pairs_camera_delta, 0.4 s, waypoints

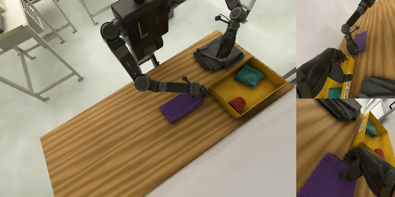R 358 -28 1028, 4 46 89, 86 -47 21, 46, tips 15 16 124, 21 77 125, 4 77 125, -13 78 122, -28 80 109. L 469 -299 917, 4 57 82, 44 -75 50, 52, tips 15 -13 124, 21 -81 125, 4 -81 125, -13 -81 122, -28 -83 110. Base. Camera 1786, -14 -40 -91

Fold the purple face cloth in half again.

R: position x=-3 y=+3 z=+1 rotation rx=-0.2 ry=-0.7 rz=+0.3 grip=-11 thumb thumb_x=+0 thumb_y=+6 thumb_z=+0 index index_x=+0 index_y=-4 index_z=+0 middle middle_x=+0 middle_y=-5 middle_z=+0 ring ring_x=+0 ring_y=-5 ring_z=+0 little little_x=+0 little_y=-6 little_z=+0 | L: position x=+0 y=+0 z=+0 grip=-1 index index_x=+0 index_y=+0 index_z=+0 ring ring_x=+0 ring_y=+0 ring_z=+0 little little_x=+0 little_y=+0 little_z=+0 | base forward=+0 left=+0 turn_left=+0.0
